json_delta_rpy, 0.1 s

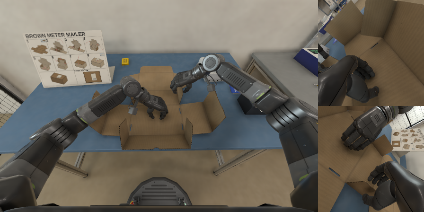R 557 -114 931, 26 1 -97, -2 100 0, 34, tips 15 22 124, 21 71 125, 4 71 125, -12 72 122, -28 74 109. L 427 9 877, 0 0 -100, -1 100 0, 26, tips 15 -26 124, 21 -65 125, 4 -67 125, -12 -69 122, -27 -71 109. Base. Head 0 50. Camera 79 0 1400, 62 0 -78, 0 -100 0

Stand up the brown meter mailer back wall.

{"right": {"position": {"x": 14.9, "y": 0.9, "z": -0.1}, "rotation": {"roll": 0.0, "pitch": -1.5, "yaw": 0.0}}, "left": {"grip": 0.28}}
